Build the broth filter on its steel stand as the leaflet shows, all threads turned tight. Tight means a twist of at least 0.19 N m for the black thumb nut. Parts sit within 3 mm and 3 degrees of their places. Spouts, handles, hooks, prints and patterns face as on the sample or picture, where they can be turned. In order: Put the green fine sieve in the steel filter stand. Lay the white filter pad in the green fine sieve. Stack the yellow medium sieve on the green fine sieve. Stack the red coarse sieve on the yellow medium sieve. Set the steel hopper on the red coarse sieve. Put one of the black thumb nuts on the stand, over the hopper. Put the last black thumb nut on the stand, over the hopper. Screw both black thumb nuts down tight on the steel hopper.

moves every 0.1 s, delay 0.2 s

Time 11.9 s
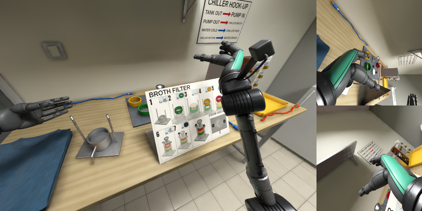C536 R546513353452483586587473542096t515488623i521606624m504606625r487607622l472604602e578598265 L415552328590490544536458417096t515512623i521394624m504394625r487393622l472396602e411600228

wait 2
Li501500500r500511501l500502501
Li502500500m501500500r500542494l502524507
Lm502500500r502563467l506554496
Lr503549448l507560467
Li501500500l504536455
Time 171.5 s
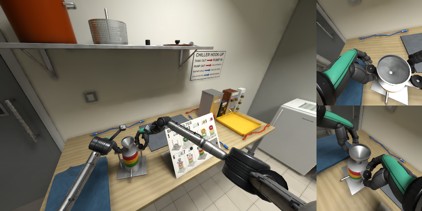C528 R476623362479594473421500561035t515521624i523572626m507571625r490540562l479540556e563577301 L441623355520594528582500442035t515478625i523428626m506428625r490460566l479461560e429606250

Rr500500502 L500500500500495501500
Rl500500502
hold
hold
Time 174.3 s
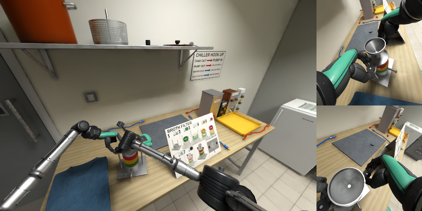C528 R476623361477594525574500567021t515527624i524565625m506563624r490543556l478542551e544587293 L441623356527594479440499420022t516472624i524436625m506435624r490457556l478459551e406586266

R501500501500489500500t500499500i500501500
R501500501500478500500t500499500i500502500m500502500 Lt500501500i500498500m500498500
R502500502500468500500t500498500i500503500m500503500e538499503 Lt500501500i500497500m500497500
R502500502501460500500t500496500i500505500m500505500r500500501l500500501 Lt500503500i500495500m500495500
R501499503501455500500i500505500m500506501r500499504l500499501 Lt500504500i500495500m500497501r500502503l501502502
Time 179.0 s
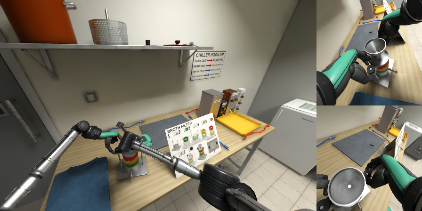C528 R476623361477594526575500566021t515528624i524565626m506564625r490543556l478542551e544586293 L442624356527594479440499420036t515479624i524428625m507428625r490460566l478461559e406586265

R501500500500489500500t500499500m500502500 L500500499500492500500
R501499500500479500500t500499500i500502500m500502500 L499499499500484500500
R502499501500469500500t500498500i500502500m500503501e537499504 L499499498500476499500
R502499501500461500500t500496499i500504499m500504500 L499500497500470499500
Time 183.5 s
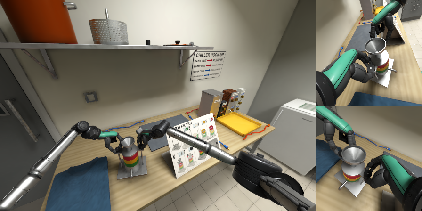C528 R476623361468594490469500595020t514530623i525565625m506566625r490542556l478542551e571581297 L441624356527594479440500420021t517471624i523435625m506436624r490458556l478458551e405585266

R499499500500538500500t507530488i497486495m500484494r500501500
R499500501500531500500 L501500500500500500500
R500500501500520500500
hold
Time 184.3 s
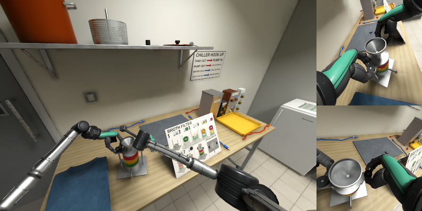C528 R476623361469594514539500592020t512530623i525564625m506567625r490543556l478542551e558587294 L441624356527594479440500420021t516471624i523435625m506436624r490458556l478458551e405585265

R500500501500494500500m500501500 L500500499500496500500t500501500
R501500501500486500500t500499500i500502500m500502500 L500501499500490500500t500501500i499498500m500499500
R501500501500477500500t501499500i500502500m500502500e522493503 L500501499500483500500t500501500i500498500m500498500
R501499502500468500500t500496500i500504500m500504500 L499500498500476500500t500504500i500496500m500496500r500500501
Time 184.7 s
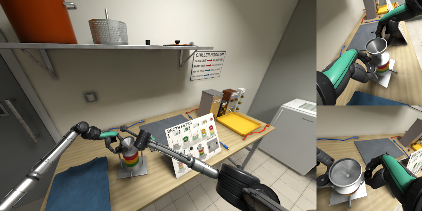C528 R476623361468594511532500595024t511527624i525566625m506568625r490543556l478542551e561587294 L441624356529594481446500416025t516473624i523433625m506434624r490458556l478458551e404586262

R501500502500461500500t501494500i500504500r500498504l500499501 L499499497500471500500t499506499i500496500m500495500r500502503l500500503
R501500502500457500500t502495500i499504500m500501500r500499504l501498505 L500499497501468499500t499504500r500502506l500501503
R501499502501455500500t503498500r500499507l500499504 L500499498500467499500i500499500r500501504l501502506
R500498504501456501500r500499505l500499503 L500499498500467499500m500500501l500501503e508514485
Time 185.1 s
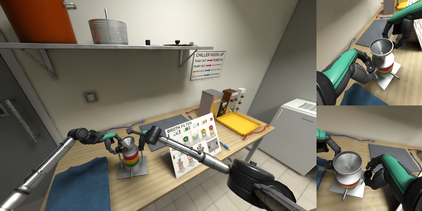C528 R476624361467594494483501599033t512522624i525570625m506572625r490541558l478541552e570581297 L441624355533594493481500402034t515478624i523429625m506429625r490459558l478459553e401590253

R498498504501459501500r500499505l501498503 L500499499500469500500t500499500r500500502l500500503
R497499503500465501500m500501500r500500502 L500500499500473500500l500500502
R497499502500473501500r500500501l500500502 L500500499500479500500r500500502
R498498501501484501500r500500501l500500501 L500500500500488500500r500500502
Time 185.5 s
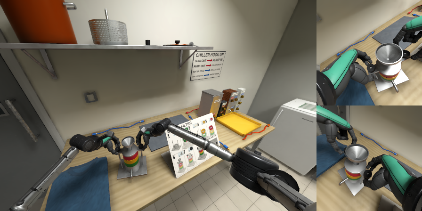C528 R476624361477594476429500570035t515521624i524572625m506571625r490540565l479538557e566575301 L441624355533594509527500404035t515479624i523428625m506428625r490460563l478460557e405596248

Lr500500502l501500501
Rl500501501 Lr500500502
Rl500501501 Ll500501501
hold
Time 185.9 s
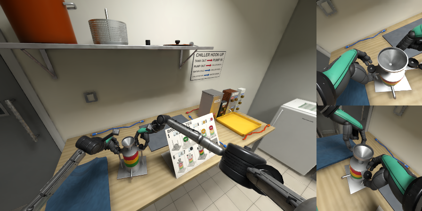C528 R475623362481594472416500555035t515521624i524572625m506572625r490540566l479538558e562574302 L441624355531594514541500409035t515478624i523428625m506429625r490460565l479460559e407598248

hold
R501500500t500504500i500496500m500495500 L501500500t500495500i500504500m500505500
R502500501499500500500t500510500i500490500m500489500 L502500501t500489500i500510500
R502500500t500503500i500499500m500499500 L502499501500501500500m500506499l501500500
R501500500t501512497i499496499m500496498r500500498l501500499 Lt500502500i500504500m500506500
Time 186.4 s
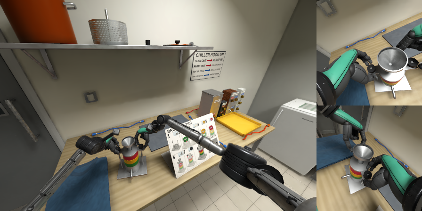C528 R476623362481594472416500555030t515524624i524569625m506569625r490540566l478539559e562574302 L441624355531594514541500409030t515476624i523431625m506431626r490460566l478461560e407598248

Rt502522493i499492497m500492496r500500497l501500497 L500500501500501500500t501494498m500503499
Rt503526491i499489496m500489495r500500497 L500500500499503499500t502480494i499508497m500507497r500500498l500500498
Rt503527490i498488496m499490495r500500497l501500497 L500500500499512500500t503473491i499511496m499509495r500500497
Rt503527489m499490495r500500497 L500500501500523500500m499510496r500500497l501500497
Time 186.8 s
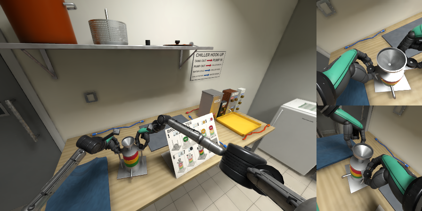C528 R476624362481594471416500555021t515529623i524565625m506565624r490540564l479539557e562574302 L442624356531594513539500408024t515474624i523436625m506435625r490460566l479461560e407597248

Rt503530488i498485496m499487495r500500497l500500498 L500500502500533500500t502473490i498513496m500511495r500500497
Rr500500497l500500498 L500500503500539500500t501470488i498515495m500512495r500500497l501499497
Rm500487495l500500498 L501500503500542500500t500467486i498517494m500513495r500500497
Rr500501497l500501498 L502500503500542500500t498467486m500511496r500500497l500500498
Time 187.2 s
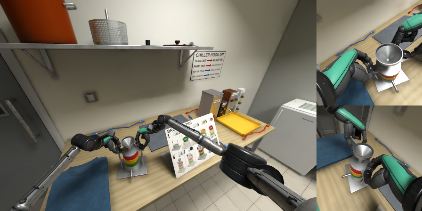C528 R476624362481594471416500555020t514529623i523565625m505564624r490540561l479539554e563574302 L441624356534594500503499400021t518472624i523435625m506437624r490460562l479461556e401591252

L503500502500537500500r500499497l500500498
L504499502501530500500t496467486l500500498
Rt504530488m500488495r500501499l500501499 L503499500500518500500
L503499499500507500500t494466485m500508497r499499498l500499499
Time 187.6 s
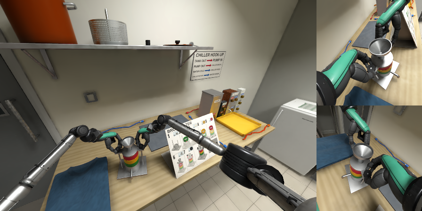C528 R476623362481594471416500555020t514529623i524565625m505564624r490541557l479540552e563574302 L441624356529594482450499414020t520472624i524436625m506439623r490459558l479460553e404585264

hold
Rr499501499l500501499
R500499500500502500500 Lt493466485r500498499l500499499
R501499500500512500500 L502499499500499500500
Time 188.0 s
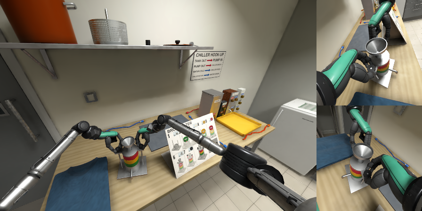C528 R476623362481594471416500555020t515529623i524565625m506564624r490542557l478541551e563574302 L441624356528594480441500419020t521472624i524436625m505439623r490458557l478459552e405584265

R502500500500523500500 L502499499500496500500t491466485m501507497
R503500499500532500500e522510490 L502499499500494500500
R503500499500538500500t508530488r500501500e517515487 L502499499500493500500
R503501498500542501500 L502499499500492500500
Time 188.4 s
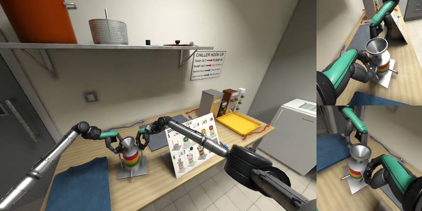C528 R477623361476594476431501572020t511530623i524564625m506565625r490542556l478542550e570577300 L441624356528594481445500416020t519472624i524436625m506438623r490457556l478458551e404585264

R503500498500544501500t512529489i497486495m499484494 L502499499500491500500t493467486m500509497
R503500500500545500500t514529489m499482492 L501500499500491500500
R502501500500545500500 L500500498500492500500
R502501501500540500500t519528489i497490496m498480491 L500500498500493500500t495469487m500513495
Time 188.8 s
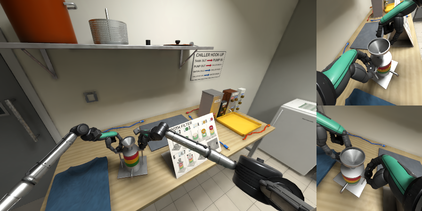C528 R476623361466594494484500599018t506532622i524562625m507568626r490543556l478542550e569584295 L442624356531594485457500410020t516471624i524435625m506436625r490457556l478458551e402587260

R503501502500533499500t523528489m498478490 L499500498500494500500
R504501502500522499500t527528489 Lt497471488i497519494m499515494
Rt530528489 L499500499500499501500
hold
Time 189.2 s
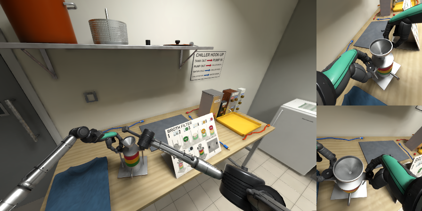C528 R475623361467594512534500594014t498534620i524557623m508569626r490543556l478542550e558588293 L442624356533594489466501406020t513469623i525434625m507434625r490457556l478458551e402588258

Rm497478489
Ri498497499 L499500498499500500500t500472488i497519493m500516493
Rt523525492i499498499m497482491 Lt500476490i497517494m500514494
Rt512510499i499499500m499493497 Lt499490497i499507498m500506498
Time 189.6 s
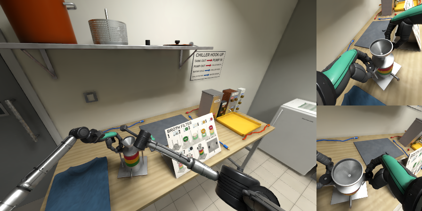C528 R476622361467593514538499593014t499532621i523556622m508567626r490543556l478542550e558588293 L442623357532594489466500406020t512469623i525434626m506434625r490457556l478458551e401588258

R502503502499500499500t500499500i500501500m501500500 L499500499t500501500i500499500m499500500
R502503501499498499500i500502500m501502500 Lm500499500
R502503501499497499500t502499500i500503500m501502500 Lt499502500i500499500m500499500
R503503501499491499500t502498500i500504501m500503500e510496502 L500500500500499500500t499502500i500499500m500498500
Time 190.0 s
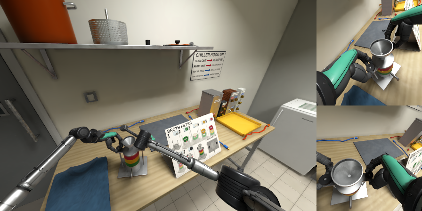C528 R476622362467593514537499593015t497531621i523555622m508567626r490543556l478542550e559588293 L442623357533594488466500406023t513470624i525432626m505432626r490457556l478458551e402587258

R503502501499483499500t503496501i500507502m500504500 Lt500505500i500497500m500496500
R503502501499475499500t510492503i501515504m499504500r500500503l500499501 L501500501500499500500t501507500i499495499m500495499r500500503l500501501
R503502501500469499500t513493503i501519504m499502500r500498506l501498505 L501501501500499501500t502505501i499497500m501498500r500502506l501502505
R502502501500465500500t511496502i500516503m499500500r500499504l501497505 L501500502500499501500t502503501i499499500m501501500r500504505l500501504
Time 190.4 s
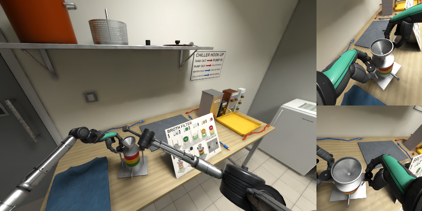C528 R477623362466594507519500598023t500527621i523558622m508571626r490543556l478542550e565586294 L442624357533594489467500406030t512474624i525429626m506428626r490457556l478458551e402588258

R502500502500462500500t507499501i500503501r500498505l501499505 L501499502500499500500i500501500r500502505l500501502
R501499502500462500500i500497500l500500504 L501499501500498500500t501500500m500501500r500499503l501502503
R500499501500465500500t502501500r500499503 L501500501i500501500r500499503
R500499501501470501500r500500502l500500502 Lt501500500r500500502
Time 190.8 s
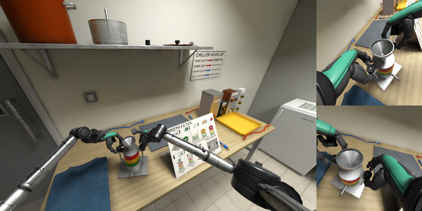C528 R477624362468594489468501595037t513521624i524575626m507572626r490541563l479539557e571581296 L442624357532594489469500405036t514478625i524428626m506428625r490460563l478460555e402588258

R499499502501475501500r500500502 Ll500500501
R499499501500485501500t501500500 L500499500500499500500r500501501l500499501
R500499500500494500500
Ll500499501
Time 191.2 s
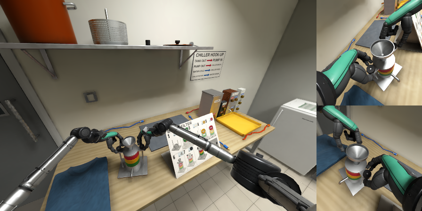C528 R477623362475594477433500574035t514522624i524572626m507572626r490540566l478539559e569577299 L443624357532594489470500405035t515478625i524428626m506428625r490459565l479462558e402588258

R500499499
Rt500501500i500497499m499497499 Lt500498500i500503500m500502500
Rt500506500i500494499m499494499 Lt500495500i500506500m500507500
Rt500510500i500495500 L500500500500500499500t500495500i500506500m500505500
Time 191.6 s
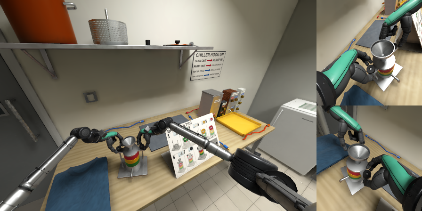C528 R478623362475594476431500572035t515522624i524572626m507572626r490540566l478539559e569577300 L443624357532594490470500404035t515478625i524428626m506428625r490460566l479461559e402588258

R500500500500501500500t500506500i500496500m500496500 Lt500499500i500506500m500505500
Rt500498500i500496500m500496500e503498500 L500499500t500499500i500503500
R500500500500501500500i499500500m500496501 Lt500491498i499504499m500503499r500500499
R500500500500502500500t501505499i499499500m500499500 Lt502478494i498509497m499509496r500500497l500500498
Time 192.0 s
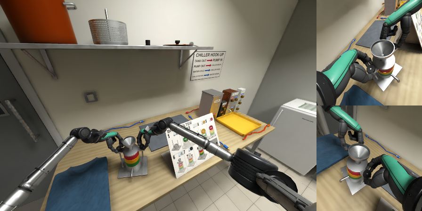C528 R478623362475594477432500573024t515527625i524566625m506566625r490540566l478539559e569577300 L443624357533594490470500404026t515476625i524436626m506435626r490460566l479461559e402588258

R501500499500509500500t502519495i499493498m500494497r500500498l501500499 Lt503467487i498514494m499514493l501500497
R502500498500518500500t503527492i499488497m500490495r500500497l501500497 Lt503466486i498515494r500500497
R502500498500527500500t503524492i498489496r500500497 Lt503466487i498516494m500515494r500500497l501499497
R501501498499534500500t505524492i498487496m499487495r500500497l501500497 Lr500500497
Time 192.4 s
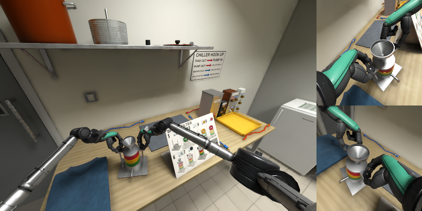C528 R478623361473594479439500579022t514528624i524565625m506565625r490540565l479539559e572578299 L443624357533594489470500404021t515473624i524437625m506437624r490460563l479461557e402588258

R501501498499537501500t508526491i497485495m498484493r500500497 Lr500500497l500500498
R501501499500538501500t511529489i497484494m498481491r500500497l500500498 Lr500499497l500500498
R502501500500535500500t514530488m499479490r500500497l500500498
R502501501499529500500t517530488l500500498e482508498 Lm499515493r500499498l500499498
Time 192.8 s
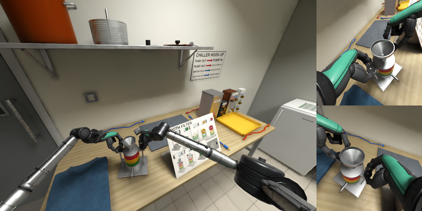C528 R477623361466594494483500599019t506531623i524563625m506567626r490540561l479539555e571583295 L443624357533594490471500404021t516472624i525437625m507436625r490460560l479460554e402588258

R502501502499518500500t520529489i496486494r500501497l500501498
R501501501500508500500t522530488i496485494
Lt503468487r499499499l500499499
Rt523530488r500501499l500501499
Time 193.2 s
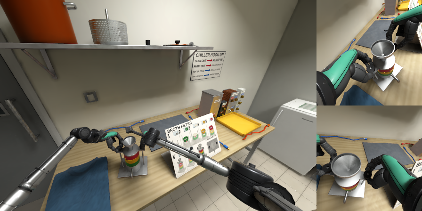C528 R477623361466594506517500599017t504532622i525562625m508565625r490541558l479540552e566585295 L443624357533594490471500404021t516472624i525437625m507436625r490459557l479459552e402588258

Rt524530488m497482491
Rt525529488r499501499l500501499 Lr500498499
hold
Rt524528489i496486495m499485493r500502499 L501498500
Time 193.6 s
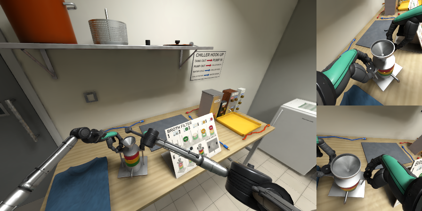C528 R478623361466594506517500598016t505532622i525562625m506564625r490542556l478541551e566585295 L443624357533594490471500404021t516472624i525437625m507436625r490458556l478458551e402588258

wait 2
R500501501500495500500t514518495i498491497m500492496 Lt501480494i498510497m499510496
R501501502500488500500t503503500i500498500m500499500r500499500 Lt500496499i500502499m500502499
R501501502500485500500t500499500i501500500m500501500 L500498500500500500500t500501500i500499500m500499500
R501500502500485500500t500499500i500501500m500502500 L500497500t500501500i500499500m500499500
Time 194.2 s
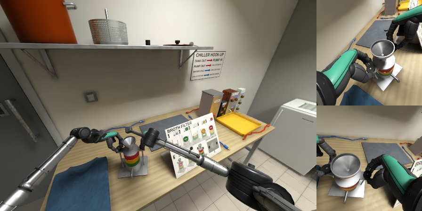C528 R478623361466594504511499599017t505531623i524563625m505563625r490543556l478542551e568585295 L443624357533594490471500404022t515473624i525437625m506436625r490457556l478458551e402588258

R503492501500490500500t500499500i500502500m500503500 L497489499t501501500i500498500m500498500
R505483500500496500500t500499499i500502499m500503500 L494478498501499500500t501502500i500498500m500498500
R509474497503497500500t503493500i500507500m500507500r500499502l500499502 L488470492505498500500t500506500i500493500m500493500r500502502l500501502
R514469493507496500500t506488501i500513500m501512500r500499503l500499503e522490499 L483465486510497500500t499510500i499488500m500488500r500501504l500501503
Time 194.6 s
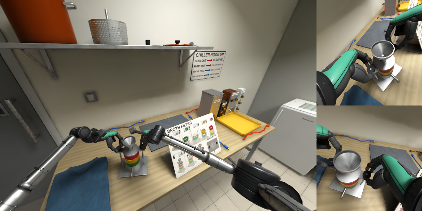C528 R479621361466594498494500600023t505528623i524565625m505566625r490542556l478542551e571582295 L442620357533594490471500404026t516475625i525435625m506433625r490457556l478458551e400587258

R519468489511495500500t507484502i499516501m501516501r500498507l501498506e530490495 L479465480514495500500t499514500i499484500m500485500r500503504l501503504
R522470486514493499500t505483501i499517500m501518501l500500504 L477466476517494500500t500516500i499483500m500484500r500501505l501501505
R523472485515492499500t503483500i500517500m501518500l500500503 L477467475518494501500t500517500i500483500m500483500r500500504
R523471485515493500500t502483500i500517500m501517500r500500503l500500502 L477467476518495501500t500517500i500483500m500483500r500500504l500500503e482492454
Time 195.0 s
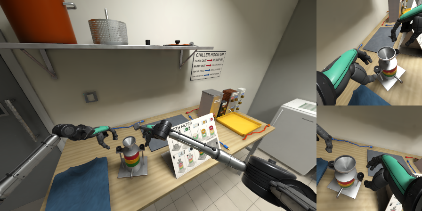C528 R485608358466594508488487598053t512513624i524581626m506581625r490540561l478540556e583579293 L434606352533594508477516404054t515488625i524419625m506419626r490459560l478461555e391584243

R523472486515493500500t502483499i500512500m500516500 L478469478517495500500t500516498i500485499m500483500r500500502
R523473487515493499500i500508499 L480473480515495500500r500500502l500500502
R521475487514493499500i500505499r500500501l501500501 L485478485512496500500i500495499r500500502
R519478488512493499500 L489485490508498500500
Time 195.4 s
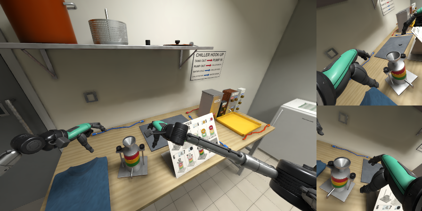C528 R495595353465590525477465591096t515491624i524602626m506604626r490540565l478540558e598575286 L425591343530589535484541410096t515509624i524397625m506396626r490459564l478461559e385581224

R515483492509495500500t500499500 L494493495504499500500t500501500
R510489495506497500500l500499501
R504495498 L499501501
hold
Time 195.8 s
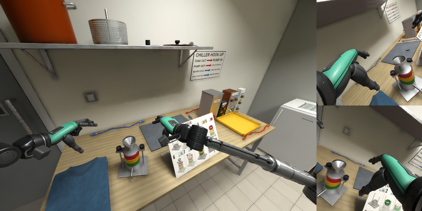C528 R503587349463585537469451582096t515488623i524604625m506606626r490540566l479540559e607570280 L421585339528585545487550415096t515512623i524394624m506394626r490459566l478461560e385581219

R500499501500500500500
R500499500
hold
hold
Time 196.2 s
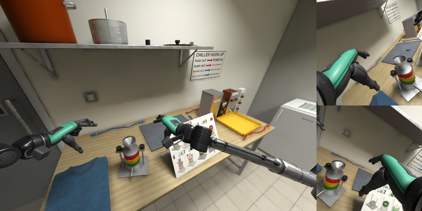C528 R503586349463585538469450581096t515488623i524604625m506606626r490540566l479539560e608570279 L421586339528585545487550414096t515512623i524394624m506394626r490459566l478461560e385581219

hold
L500500500
hold
R500500500
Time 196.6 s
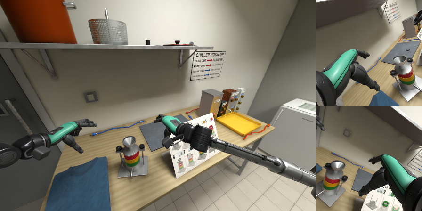C528 R503586349463585538469450581096t515488623i524604625m506606626r490540566l479539560e608570280 L421586339528585545487550414096t515512623i524394624m506394626r490459566l478461560e385581219

hold
hold
hold
L500500500
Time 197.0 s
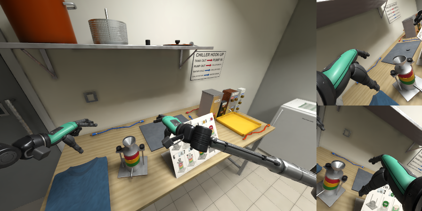C528 R503586349463585538469450581096t515488623i524604625m506606626r490540566l479539560e608570280 L421586339528585545487550414096t515512623i524394624m506394626r490459566l478461560e385581219

done
